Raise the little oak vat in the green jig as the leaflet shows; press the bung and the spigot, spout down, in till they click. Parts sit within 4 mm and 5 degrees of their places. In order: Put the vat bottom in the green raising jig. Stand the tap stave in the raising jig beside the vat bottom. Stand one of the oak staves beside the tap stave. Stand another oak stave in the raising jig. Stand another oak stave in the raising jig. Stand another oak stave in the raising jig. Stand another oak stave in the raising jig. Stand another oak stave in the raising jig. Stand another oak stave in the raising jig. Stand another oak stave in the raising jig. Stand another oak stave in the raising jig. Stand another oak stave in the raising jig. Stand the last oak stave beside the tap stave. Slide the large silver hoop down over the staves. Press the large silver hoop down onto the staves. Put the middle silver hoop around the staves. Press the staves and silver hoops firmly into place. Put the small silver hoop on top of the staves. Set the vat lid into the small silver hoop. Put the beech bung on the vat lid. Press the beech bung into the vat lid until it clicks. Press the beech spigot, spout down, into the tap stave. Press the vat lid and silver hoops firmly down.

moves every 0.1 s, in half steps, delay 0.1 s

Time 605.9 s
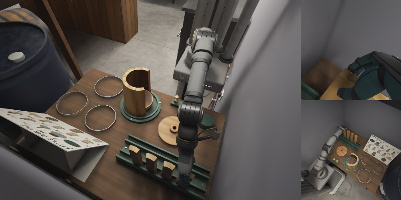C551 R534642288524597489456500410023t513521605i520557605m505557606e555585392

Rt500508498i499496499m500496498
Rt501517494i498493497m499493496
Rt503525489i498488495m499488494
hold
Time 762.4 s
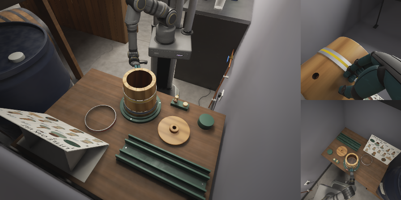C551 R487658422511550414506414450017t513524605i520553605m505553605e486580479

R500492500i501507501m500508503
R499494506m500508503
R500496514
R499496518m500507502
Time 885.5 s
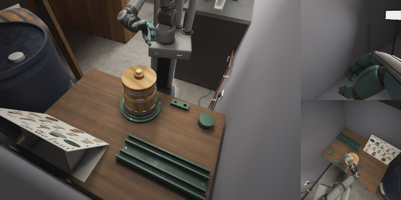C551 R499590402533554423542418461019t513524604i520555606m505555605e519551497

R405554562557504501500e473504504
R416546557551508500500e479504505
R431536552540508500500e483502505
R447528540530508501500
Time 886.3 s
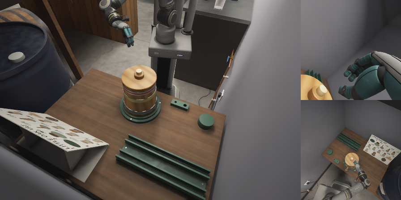C551 R480602417529580447539440431019t513524604i520555606m505555605e514552498

hold
hold
hold
R480516497504504490500
R460536494509506483500
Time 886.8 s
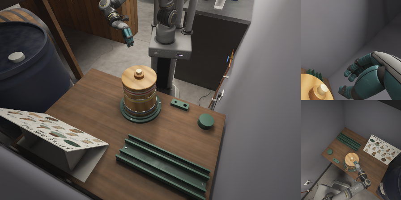C551 R480602416530580448540440430019t513524604i520555606m505555605e514552498

R443552491512510474500
R435562490515510472500
R433564489515512470500
R431566491515512470500
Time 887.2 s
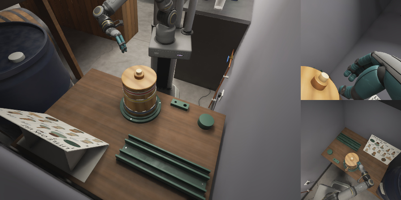C551 R470612415540578452525441424019t513524604i520555606m505555605e504559490

R431566491515512470500
R435570492515512468500
R449580492520514461500
R467594493524518451500
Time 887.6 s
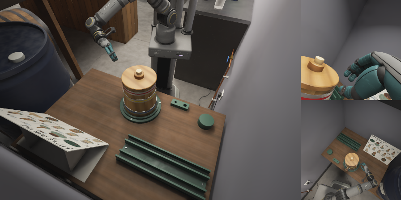C551 R460622414550575456511444418019t513524604i520555606m505555605e496566485

R483604495529520444500
R490610496530522440500
R496612499530522440500
R498614500530522438500
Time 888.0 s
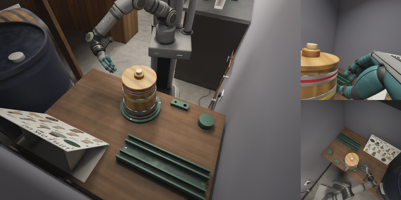C551 R457639413568562461486459410019t513524604i520555606m505555605e487577481

R498614500532522438500
R498614500532522438500
R500606500529520444500
R500592500526518451500
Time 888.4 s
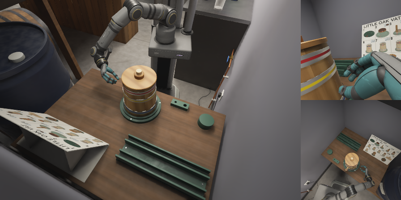C551 R457657413582542461464485408019t513524604i520555606m505555605e481590478

R500560500517512468500
hold
hold
hold
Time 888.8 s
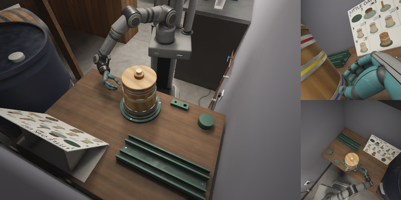C551 R457666413586531459457501410019t513524604i520555606m505555605e479599477

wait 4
R502498500
hold
hold
hold
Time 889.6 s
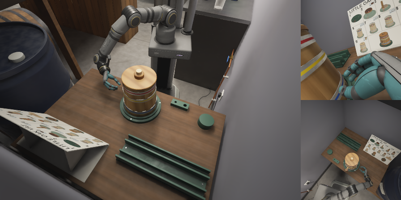C551 R458666413586531459457500410019t513524604i520555606m505555605e479599477

hold
Rt512504500i501511501m500504501
Rt533520493i503531498m500524504
Rt542536480i503553486m500551497
Rt531547468i502551478m499561485
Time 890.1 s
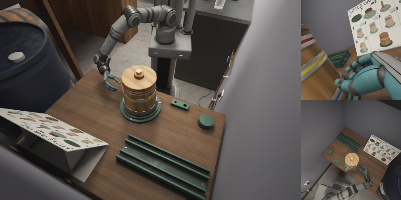C551 R458666413586531459457500410027t534533603i522575606m505569609e479599477

Rt504549462i500534479m498550476
Rt492532474i500515487
Rt490515489i499503497m499507493
Rt497500501i497494506m499494505
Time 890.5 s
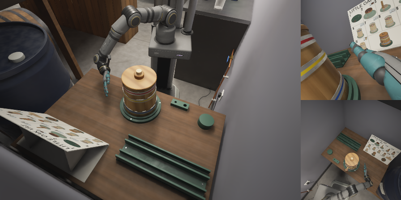C551 R458666413586531459457500410025t551585563i523618584m504627587e479599477

Rt497489508i492468521m499461519
Rt491477511i492440522m500425504
Rt481467507i495433513m502421472
Rt472462496i499455502m502449457
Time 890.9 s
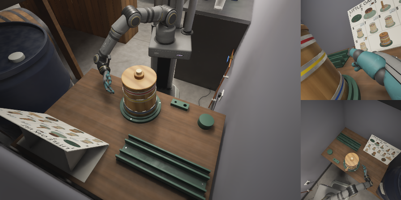C551 R458666413586531459457500410000t544571573i514577607m503569603e479599477

Rt479472495i501478497m502483468
Rt486483495
Rt495495498i500497499m500499497
R502502498t497497498i500496499
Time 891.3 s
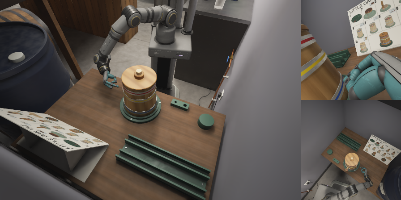C551 R458666413586531459457500410000t519539568i514543605m505537563e479599477

R511518494m500500499
R522538487
R531554483
R538564480
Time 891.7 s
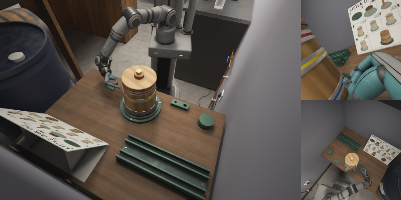C551 R460670412586531459457500410000t518537567i514540605m505537562e479600476

R533560483
R527552486
R520536491
R517522493
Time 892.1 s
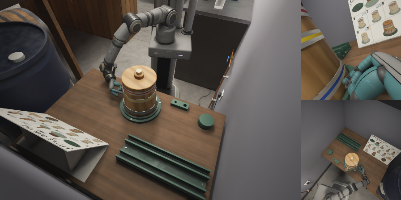C551 R465680409586531459457500410000t518537567i514540605m505537562e479606474

R515510492
R513504492
R509498495
R507494497
